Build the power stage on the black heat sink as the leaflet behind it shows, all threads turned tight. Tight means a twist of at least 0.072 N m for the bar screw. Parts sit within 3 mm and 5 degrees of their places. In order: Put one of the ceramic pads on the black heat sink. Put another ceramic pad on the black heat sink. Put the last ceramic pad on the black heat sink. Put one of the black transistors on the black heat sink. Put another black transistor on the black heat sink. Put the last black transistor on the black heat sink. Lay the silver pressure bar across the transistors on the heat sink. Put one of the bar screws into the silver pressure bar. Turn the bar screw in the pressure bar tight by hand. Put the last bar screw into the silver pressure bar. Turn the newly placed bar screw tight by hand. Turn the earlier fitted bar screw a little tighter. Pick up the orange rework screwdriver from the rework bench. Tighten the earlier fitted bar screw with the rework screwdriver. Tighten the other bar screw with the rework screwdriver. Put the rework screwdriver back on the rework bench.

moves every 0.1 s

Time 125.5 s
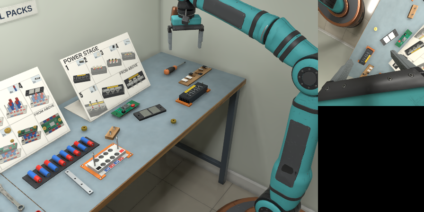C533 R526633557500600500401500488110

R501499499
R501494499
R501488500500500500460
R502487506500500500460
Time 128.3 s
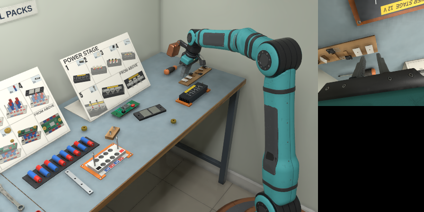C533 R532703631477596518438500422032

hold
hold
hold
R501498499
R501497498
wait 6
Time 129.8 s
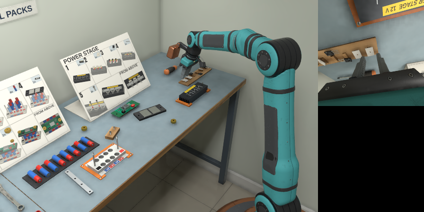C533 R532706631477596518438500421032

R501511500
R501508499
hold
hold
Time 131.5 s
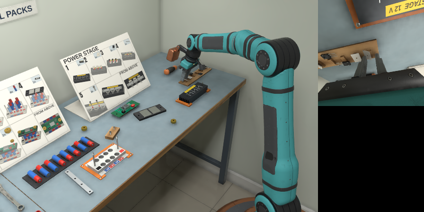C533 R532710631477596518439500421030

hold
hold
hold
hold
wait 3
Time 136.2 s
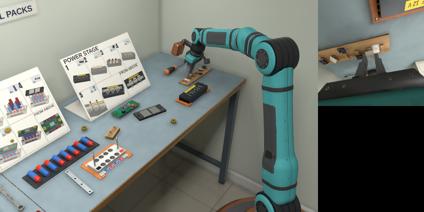C533 R539703638477596518438500422022

R499450471501500500500
R498452456
R497459445
R497467441
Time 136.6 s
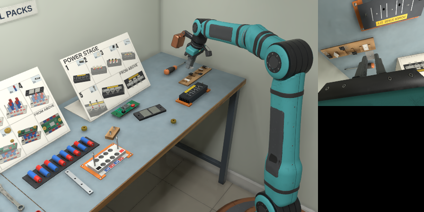C533 R538686622478596519438501422022

R497481437
R496496435
R496508436499501500500
R497517442
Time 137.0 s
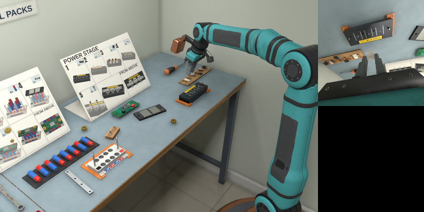C533 R536686599478596519437501422022

R498526455
R499534468
R499533482
R500527491
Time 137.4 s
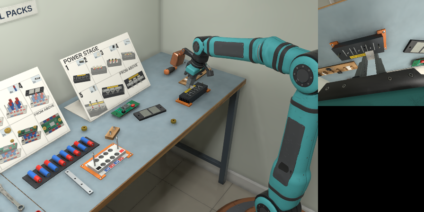C533 R536697589478596518437500422022

R501515497
hold
hold
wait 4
R500500499
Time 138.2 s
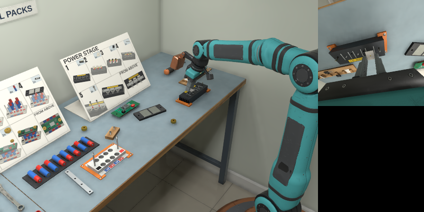C533 R536700588478596518437500422022

R500502499
R500504499499499501500
R501504499
R501504500
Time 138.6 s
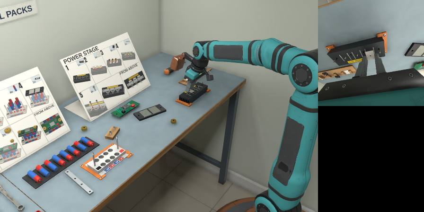C533 R536702588477596517438499422022

R501504499
R500504499
R500504499
R501503499
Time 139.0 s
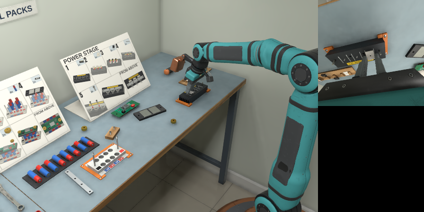C533 R535703588477596517438499422022

R501503499
R501502499
hold
hold
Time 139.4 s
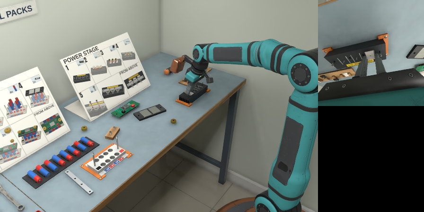C533 R536705588477596517438499422022

hold
R501499500500500500510
R501499500500500500506
hold
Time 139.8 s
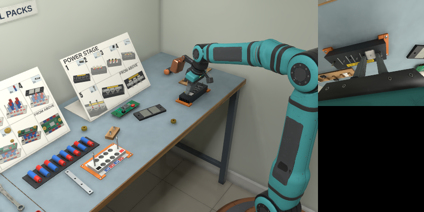C533 R536705588477596517438499422028

hold
R500497499
R500492499
R501483500
R502470504499505500500
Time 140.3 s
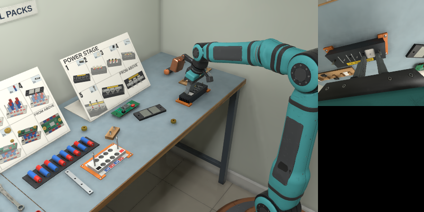C533 R535703588477596517438499422028

R502460510498510500514
R502459521497519499500
R502465530495526498500
R502474537495532498500
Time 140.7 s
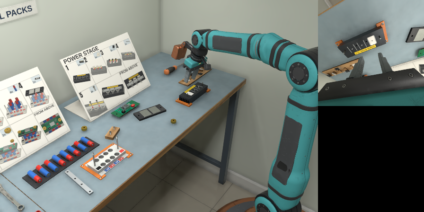C533 R536689595482597518423497436042

R502481539495534498500
R503486538497535498500
R503491538498535498500
R503499537499536498500
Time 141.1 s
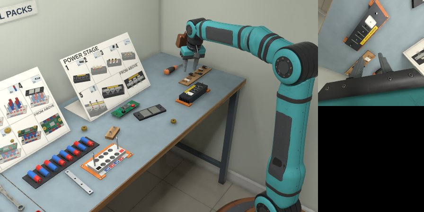C533 R537684609492598518403496475042

R502506536499536498500
R502512535500535498500
R502516535501535498500
R503521535502535497500
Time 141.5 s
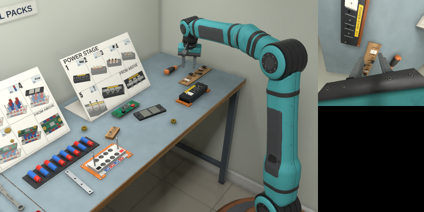C533 R537688623502598519402499519042

R503526534503535497500
R503533529503532498500
R502537521504527498500
R502534511503517499500
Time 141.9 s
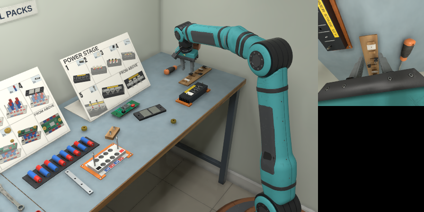C533 R538699634513597519418500557042

R501526504502508499500
R501514501
hold
R501501499
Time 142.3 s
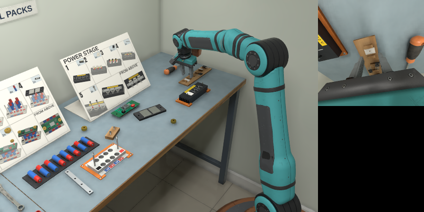C533 R538707635515597519422500563042

hold
hold
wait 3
R501506499
R501512499
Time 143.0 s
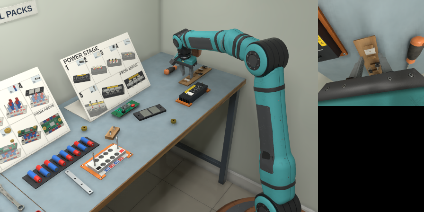C533 R538707635515597519422500562042

R501514500
R501510500
hold
R501501499
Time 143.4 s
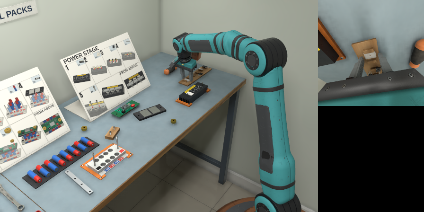C533 R538712635515597519422500562042

hold
R501499499500500500486
hold
hold
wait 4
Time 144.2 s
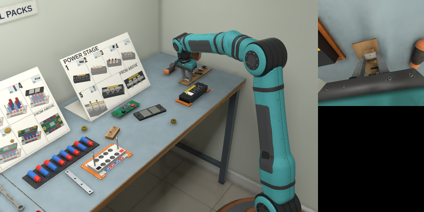C533 R538712635515597519422500562032

R501491499
R501482498
R502466494
R503454488
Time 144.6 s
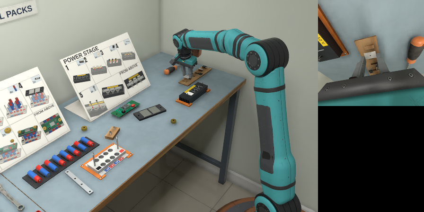C533 R538705634515597519422500562032

R505450475
R507452463
R508458456
R508464456
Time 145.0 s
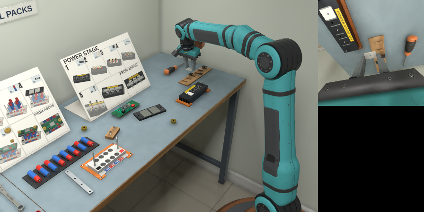C533 R540688621515597520422500562032

R508479458
R507493458
R507508455
R508517454
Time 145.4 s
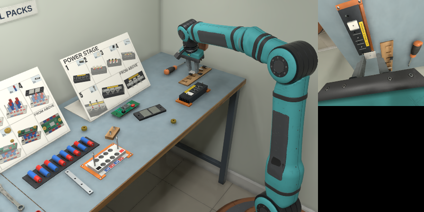C533 R542687606515597519422500562032

R508527461
R505534473499499500500
R503533485
R501527494
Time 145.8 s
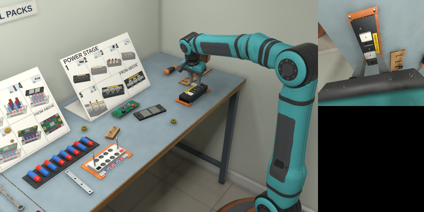C533 R544698597516597519421501562032

R501515497
hold
hold
hold
hold
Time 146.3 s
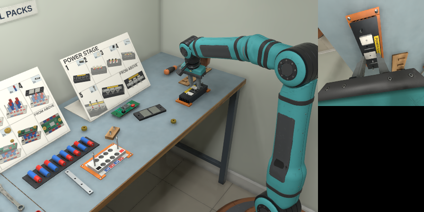C533 R544701596515597519421501562032

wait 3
R501500499
R501502500
R501504500
R501505500499500501500
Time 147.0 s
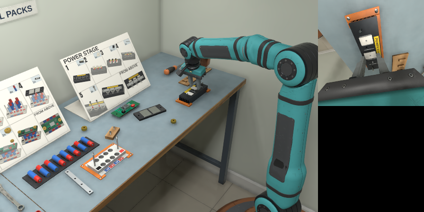C533 R544703597515597519421501562032

R501505499
R501504499
R501503499
R501503499
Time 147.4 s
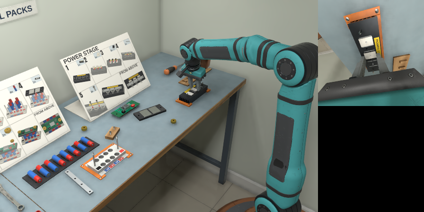C533 R544704597515597518421501562032

R501503499
hold
hold
hold
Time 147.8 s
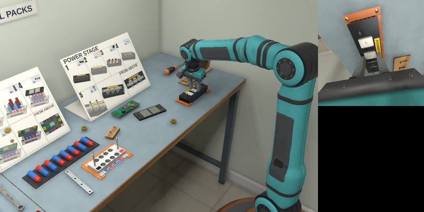C533 R544705597515597518421501562032

R501498499500500500510
R501498499500500500506
hold
hold
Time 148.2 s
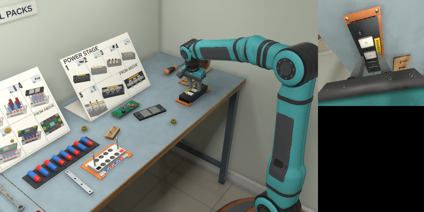C533 R544705597515597518421501562038

R501495499
R501488499
R502475503501499501500
R503460509502498502500
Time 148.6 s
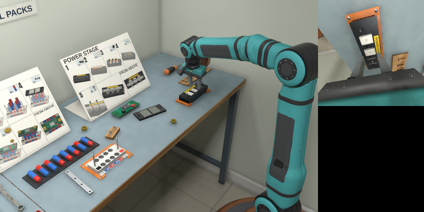C533 R544700597514597518421500561038

R506454521503495504491
R510457536505491507500
R513467551506487509500
R516477562508484510500
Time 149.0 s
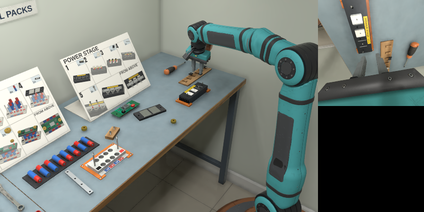C533 R548686611503597525415490551029

R517486568508483508500
R518492570509482504500
R518499571509482501500
R518504570510483499500
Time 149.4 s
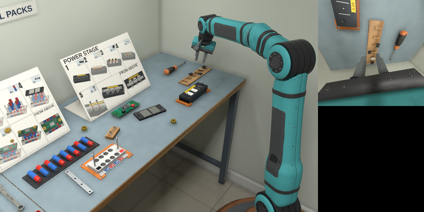C533 R553684637491594533406481529029

R518512568511484499500
R516520563512486501500
R514531553512488502500
R510540538510490502500
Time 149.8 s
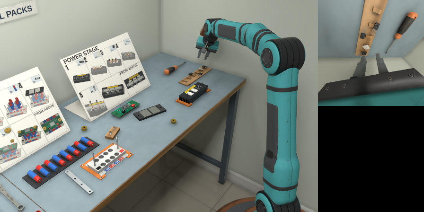C533 R559692659484589543403478510029

R506541522508493502500
R503535510
R501523503
hold
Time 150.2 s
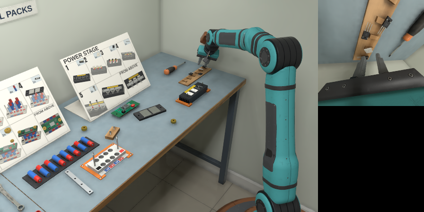C533 R560704663481586547403476504029

hold
hold
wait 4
R501505499
R501511499501500500500
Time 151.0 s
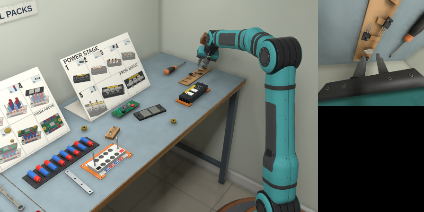C533 R560705663481586547403476504029

R500513499
R500509499
hold
hold
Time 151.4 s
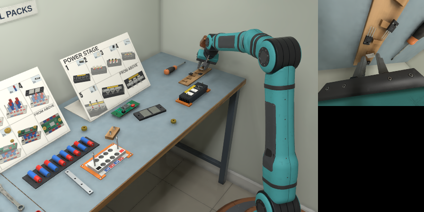C533 R560709663481586548403476504029

hold
R500499499500500500489
hold
hold
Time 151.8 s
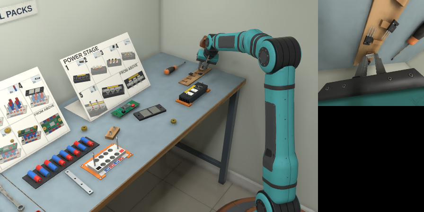C533 R560709663481586548403476504021

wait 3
R501491499
R501482498500499500500
R500466494500497499500
R498454488501495499500
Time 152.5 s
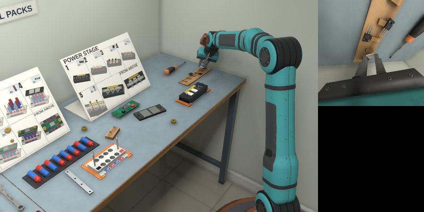C533 R560704662480586547403476503021

R496450475501490498500
R494453461502484497500
R492462448502478494500
R490471439503474493500
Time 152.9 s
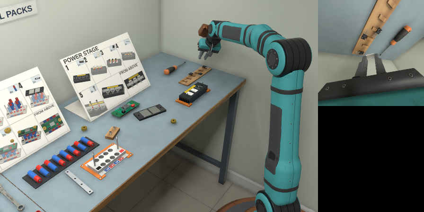C533 R558687650476586546403481485021

R489483434505471493500
R489491432507470494500
R489500432511470498500
R489507433513471502500
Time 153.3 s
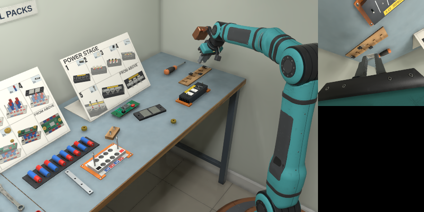C533 R554683627466584543414491450021

R490514438515474506500
R491520445514478507500
R494529459512483506500
R496535472510488505500
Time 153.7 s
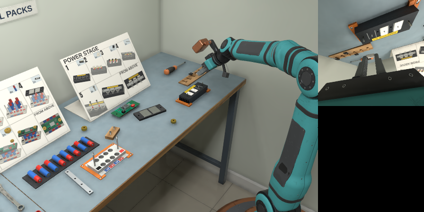C533 R550690606448573545433497426021

R498534485506493503500
R499527493
R500515497
hold
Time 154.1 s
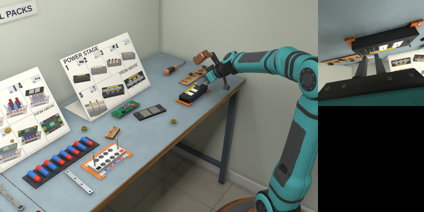C533 R550701603443569545437499422021

hold
hold
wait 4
R500500499
R500502500
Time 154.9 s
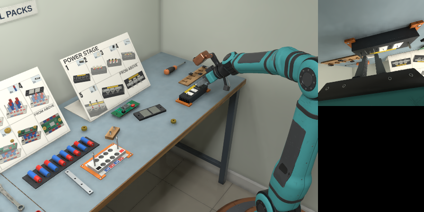C533 R550701603443569545437499422021

R500504500
R500505499
R500504499
R501503499
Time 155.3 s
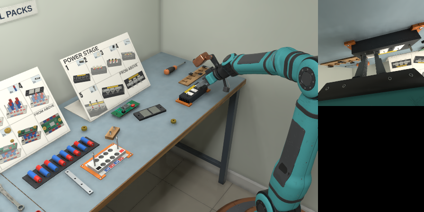C533 R550703603443569545437499422021

R501502499
hold
R500500499
hold
hold
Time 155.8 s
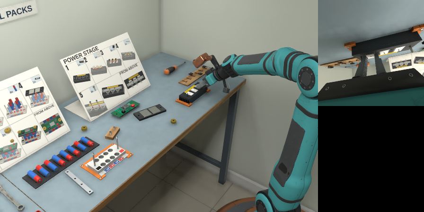C533 R550704603443569545437499422021

R500499500500500500510
R500499500500500500506
hold
hold
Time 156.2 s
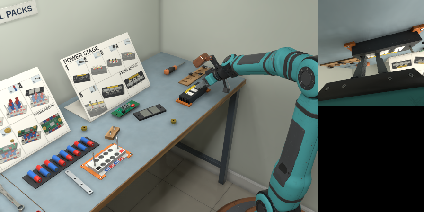C533 R550704603444569545437499422027

R501495499
R501488499
R500478501500498498500
R499467504500495495500
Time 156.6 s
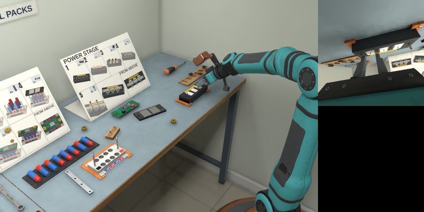C533 R550700603444570544438500422027

R497462512500490490500
R496464522500484485500
R495472530500479481500
R495479535500475479500
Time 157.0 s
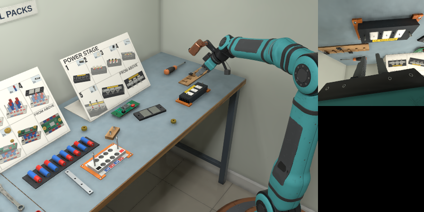C533 R548688610449579535453509412027

R495484535500473480500
R495488535500471481500
R495493535499470483500
R495500534498469484500
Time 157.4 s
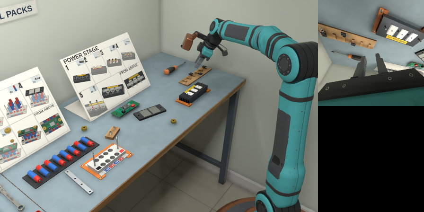C533 R546684623460590519490516402027

R494506534497468486500
R494511534497467488500
R494516534496467490500
R495520534495466492500
